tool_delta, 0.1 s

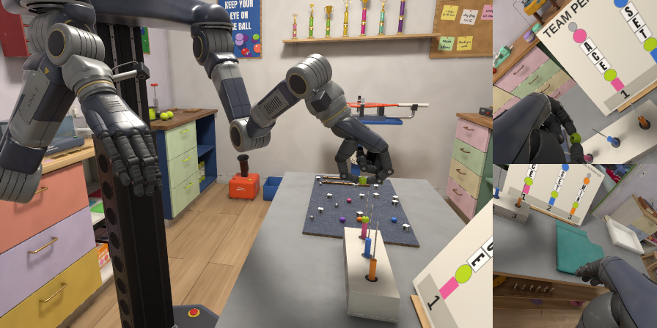R -189 163 499, 0 100 0, 75 0 -66, 96, tips 15 -12 123, 21 106 124, 4 106 125, -13 107 122, -28 104 102. L 225 216 588, 0 100 1, -97 -1 25, 3, tips 18 -33 107, 18 -59 108, 7 -44 68, -10 -41 61, -22 -40 55. Base. Camera 412, 0 28 96, 100 2 0

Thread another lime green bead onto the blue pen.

R500500500500500500500 L507489512501501500497t500499499i500503499m500500501r500500500l500500500 B500500500
